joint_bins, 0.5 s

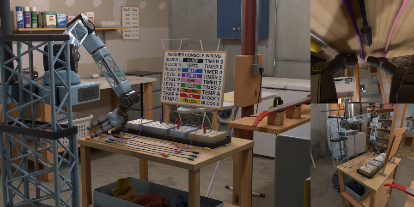R joints -34 70 -37 118 -68 -73 -64, 610 180 11, 13 63 -76, -93 35 13, 20, tips 0 -22 157, 30 125 157, 0 21 160, -30 124 157. Torso joints 680. Base. Camera -1436 -1426 607, 83 53 -16, 53 -85 -1

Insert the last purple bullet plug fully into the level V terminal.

128 130 129 127 129 128 127 10 128 132 129 128 128 128 128 122 129 128 128 128 128 128 128 128
